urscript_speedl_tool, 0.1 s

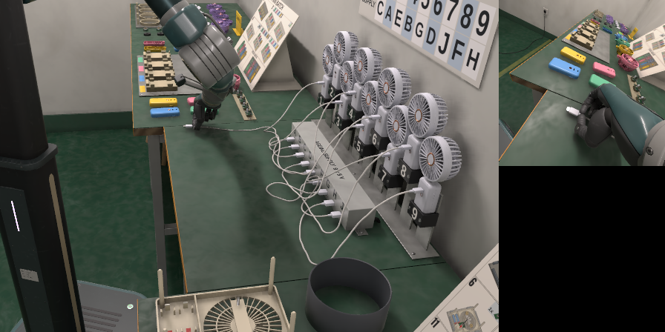R -135 667 1348, -25 97 -4, -13 0 99, 0, tips 18 37 106, 19 52 108, 7 44 71, -9 40 63, -21 39 57. Base. Camera 1470, 2 51 86, 100 -4 0

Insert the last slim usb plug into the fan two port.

speedl(in_tool([0.017, 0.003, -0.054, 0.00, 0.00, 0.00]), a=5)
rq_move(255)
set_thumb([0.000, 0.000, 0.000])
set_index([0.000, 0.000, 0.000])
set_middle([0.000, 0.000, 0.000])
set_ring([-0.010, 0.010, -0.011])
set_little([0.000, 0.000, 0.000])
set_base([0.000, 0.000, 0.00])
